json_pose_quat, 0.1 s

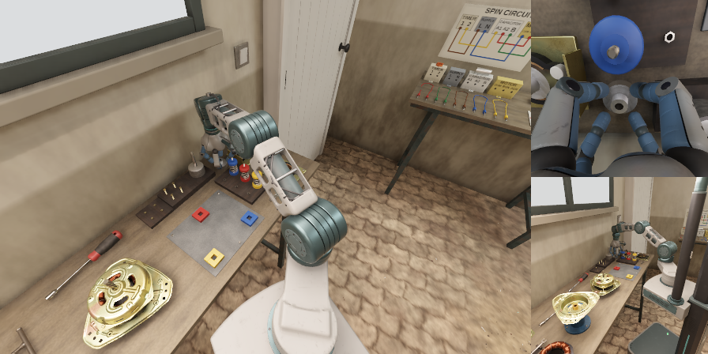R 722 -58 889, 9 -5 -99, 43 90 0, 48, tips 0 -34 158, 34 0 158, 0 33 158, -33 0 158. Base. Camera 10 124 1533, 60 -34 -73, -49 -87 0
{"arm": {"position": [0.722, -0.058, 0.889], "rotation": [0.049, 0.220, 0.974, -0.013], "gripper": 0.048, "thumb": [0.000, -0.034, 0.158], "index": [0.034, 0.000, 0.158], "middle": [0.000, 0.033, 0.158], "ring": [-0.033, 0.000, 0.158]}, "base": [0.000, 0.000, 0.000]}

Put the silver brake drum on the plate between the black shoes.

{"arm": {"position": [0.721, -0.057, 0.888], "gripper": 0.045, "thumb": [0.000, -0.031, 0.158], "index": [0.030, 0.000, 0.158], "middle": [0.000, 0.030, 0.158], "ring": [-0.030, 0.000, 0.158]}}
